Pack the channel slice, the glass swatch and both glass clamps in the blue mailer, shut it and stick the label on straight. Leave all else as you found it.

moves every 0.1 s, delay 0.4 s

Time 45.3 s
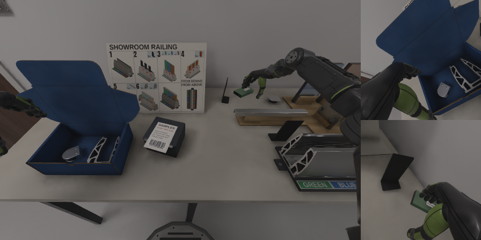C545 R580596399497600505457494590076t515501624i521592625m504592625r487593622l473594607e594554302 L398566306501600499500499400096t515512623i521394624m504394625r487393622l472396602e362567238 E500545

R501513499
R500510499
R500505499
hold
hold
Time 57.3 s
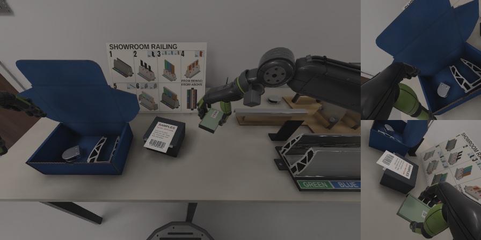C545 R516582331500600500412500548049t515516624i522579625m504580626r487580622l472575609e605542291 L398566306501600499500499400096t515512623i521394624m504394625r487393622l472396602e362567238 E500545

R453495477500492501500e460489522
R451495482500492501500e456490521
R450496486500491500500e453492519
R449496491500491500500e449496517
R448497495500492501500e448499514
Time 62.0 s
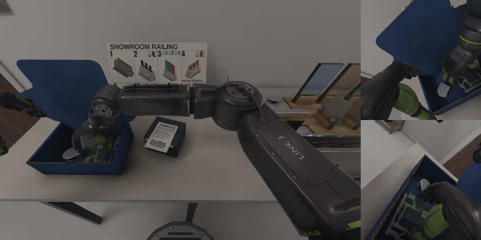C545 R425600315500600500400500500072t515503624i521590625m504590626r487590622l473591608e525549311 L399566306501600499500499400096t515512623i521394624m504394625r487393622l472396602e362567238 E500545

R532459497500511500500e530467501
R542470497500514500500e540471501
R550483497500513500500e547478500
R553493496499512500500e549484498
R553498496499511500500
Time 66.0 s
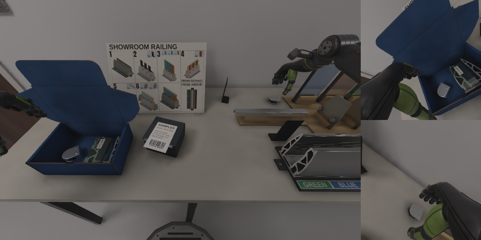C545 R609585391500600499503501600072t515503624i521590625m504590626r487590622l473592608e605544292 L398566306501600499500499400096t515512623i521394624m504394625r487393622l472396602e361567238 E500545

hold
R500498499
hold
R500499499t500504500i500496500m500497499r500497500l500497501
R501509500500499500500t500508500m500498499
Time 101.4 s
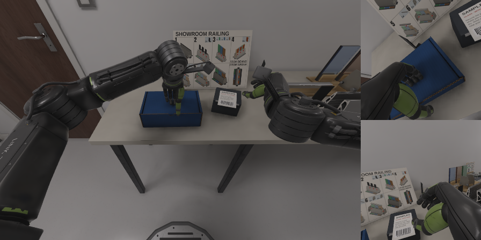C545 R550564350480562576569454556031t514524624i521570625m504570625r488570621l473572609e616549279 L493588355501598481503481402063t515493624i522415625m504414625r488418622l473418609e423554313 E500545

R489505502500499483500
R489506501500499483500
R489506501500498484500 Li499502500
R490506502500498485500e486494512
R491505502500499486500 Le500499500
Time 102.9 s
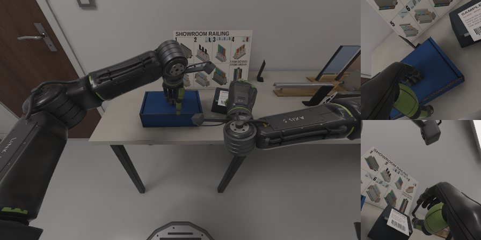C545 R539572353523561576518421559031t514524624i521570625m504570625r488570621l473572609e598545297 L493588354501598481503481402063t515493624i521414626m504414625r488418622l473418609e423554313 E500545

R500521504505501499500 L499482499499506500500t500488500m500512500r500512500l500512500
R500527504506501498500e492517508 L499476502500510500500t500489500i500512500m500513500r500513500l500512500
R500527505506501498500e491516508 L498477503500514500500t500490500i500513500m500513500r500513500l500505500
R502524509506501498500 L496480507501516500500t500490500i500514500m500512500r500506500l500505500
R503521512505500498500e496519502 L495484511501516500500t500489500i500507500m500506500r500506499l500504500
R504516514503500499500e502520498 L494488514501516499500t500490500i500507500m500506500
R505510514 L494490517501516499500t500491498i500507498m500504499
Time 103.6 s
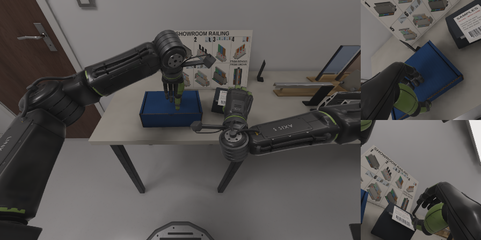C545 R540582355525556579517417553031t514524624i521570625m504570625r488570621l473572609e595552300 L493581355498598480492480402035t515479625i521428626m504429626r488433622l472434609e422549312 E500545

R504506511 L492492520501516500500t499497499i500503499
R503505508 L492493520501517500500t499500500m500501500
R501502504 L492492520502517500500
L492493520502516500500
L492494518501514500500
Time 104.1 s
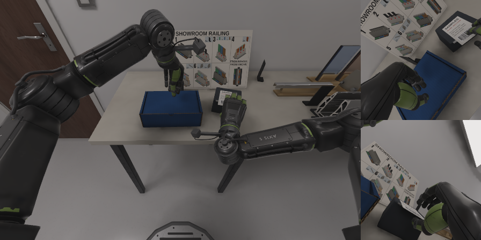C545 R542591362526550583515413547031t514524624i521570625m504570625r488570621l473572609e595559300 L490574363493598483462481409007t516464624i521443625m504441625r488441621l472439609e422548312 E500545

L493494516501513500500
L494494514501511500500
L495495510501509500500
L497497505501505500500
hold
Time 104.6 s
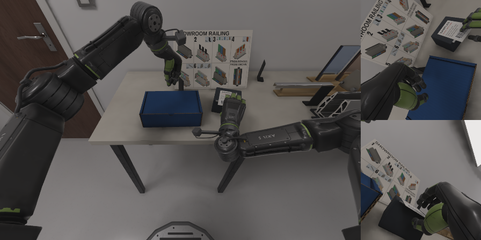C545 R542592364526550582515413548031t514524624i521570625m504570625r488570621l473572609e595560300 L486571374489599487437483424009t515465624i521442625m504441626r488441621l472439609e426546313 E500545

hold
L499499498500500500500
hold
hold
R500498499
hold
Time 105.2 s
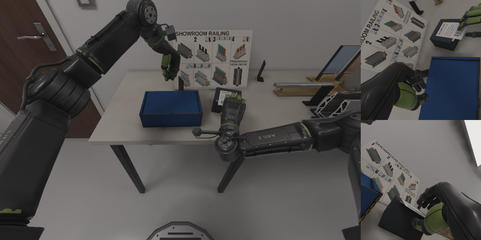C545 R543592364526550582515413548031t514524624i521570625m504570625r488570621l473572609e595560300 L484569378488599489429484432009t515465624i521442625m504441626r488441621l472439609e429545313 E500545

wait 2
Rt501506500i500495500m500495500r500496500l500495500
hold
Rt500506500i500495500m500494500r500496500l500495500
Rt500505500i500495500m500494500r500496500l500495500
Rt500504500i500495500m500494500r500496500l500495500
Rt500504500i500495500m500494500r500496500l500495500
Rt500504500i500495500m500494500r500496500l500495500
Rt500504500i500495500m500494500r500496500l500495500
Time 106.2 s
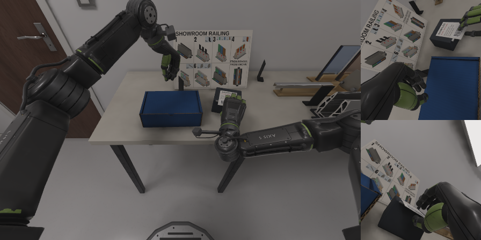C545 R543592364526550582515413548019t515530624i521564625m504564626r488565621l472566609e596560299 L484569378488599489429484432009t515465624i521442625m504441626r488441621l472439609e428545313 E500545

Rt500505500i500494500m500494500r500496500l500495500
Rt500505500i500494500m500495500r500496500l500495500
R500499499t500505500i500495500r500496500l500496500
Rt500506500m500499499r500496500 L499499499
Rt500508497i500496498m501496498r500491500l500494500
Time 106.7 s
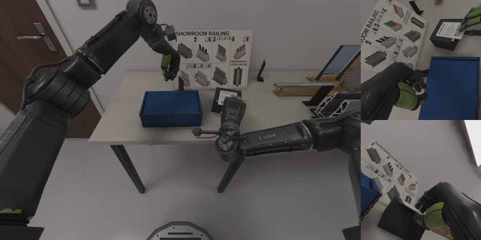C545 R543592364526550582515413548004t515536625i521557626m504555626r488559621l472558609e596560299 L484569378488599489429484432009t515465624i521442625m504441626r488441621l472439609e428545313 E500545

Rt501514494i499493497m501494497
Rt502518492i499490496m501493497
Ri499491496l501499500
R499498499t502519493m500494497
R499497499
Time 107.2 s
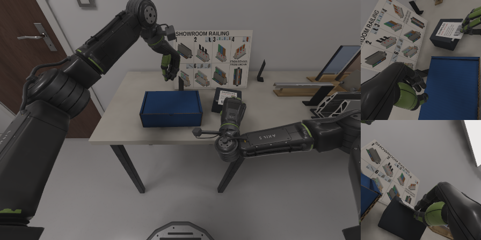C545 R543592364526550583515413548000t515538625i521552626m504553626r487551622l472551609e596560300 L484569378488599489429484432009t515465624i521442625m504441626r488441621l472439609e429545313 E500545

R500494499r501497498
R500491499
R499486498
R499478498e502487499
R500467499e503481497 L499499498
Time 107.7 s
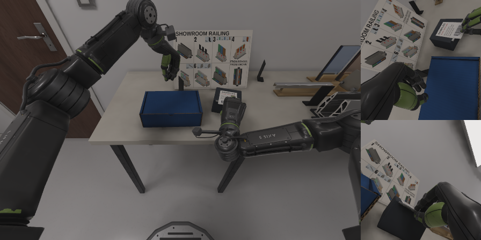C545 R543591364527550582515413548000t515539624i521551625m504551626r487550622l472549609e596559299 L484569378488599489429484432009t515465624i521442625m504441626r488441621l472439609e428545313 E500545

R500458499t501514494i499490496r499500500e505478495
R494455498500498500500e504478495
R485458497500495500500e502480497
R474469495501493500500e493485504
R462486494501492499500e479494514
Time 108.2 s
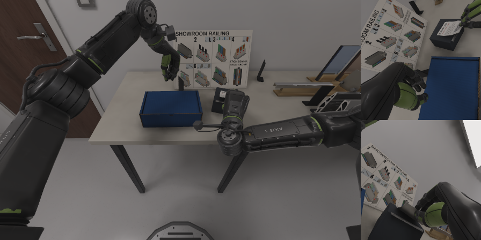C545 R543580364526550582515414548000t516541624i521552625m504551626r488547620l473549609e598551298 L484570378488599489429484432009t515465624i521442625m504441626r488441621l472439609e428545313 E500545

R454498494500492499500e472499519
R452502494500493500500e466501521
R453502493501493500500e466502519
R453502493500493500500e466503517
R455503496500493500500e467503514
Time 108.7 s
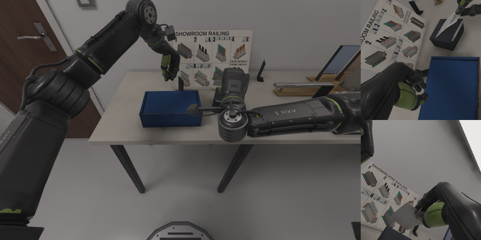C545 R529564362517550585510413549000t515541624i521552625m504551626r487547621l473549609e591545302 L484569378488599489429484432009t515465624i521442625m504441626r488441621l472439609e428545313 E500545

R456501500500493500500e468502512
R460500506500493500500e472504509
R464499512500494500500e476502507
R473505513500495500500e482504504
R483511509e487507503
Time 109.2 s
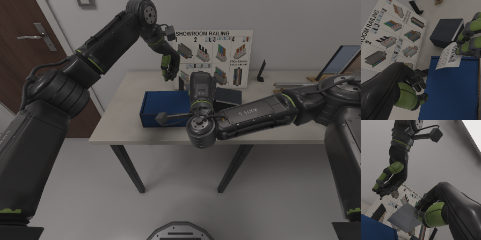C545 R503566360506550587503413550000t515541624i521552625m504551626r487547621l473549609e572545311 L484569378488599489429484432009t515465624i521442625m504441626r488441621l472439609e428545313 E500545

R492516502
R497515495
R500515492
R501511491
R500506493500499500500
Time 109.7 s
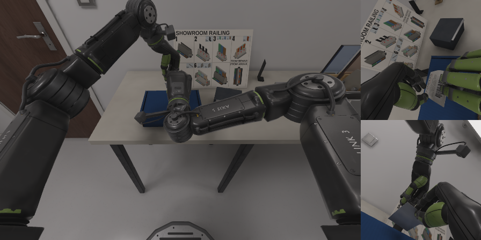C545 R487569365499550587499413550000t515541624i521552625m504551626r487547621l473549609e563548313 L484569378488599489429484432009t515465624i521442625m504441626r488441621l472439609e429545313 E500545

R500501497
hold
hold
hold
hold
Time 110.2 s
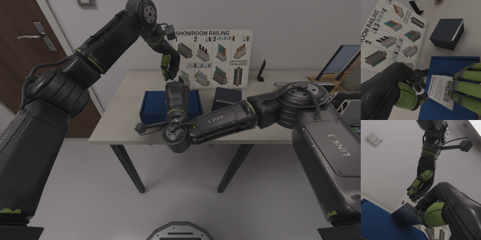C545 R487576362498550587499413550000t515541624i521552625m504551626r487547621l473549609e562552314 L484569378488599489429484432009t515465624i521442625m504441626r488441621l472439609e429545313 E500545

R501499499t500513495i500489496r501499500
hold
hold
hold
R501500498 L507502498500503500500
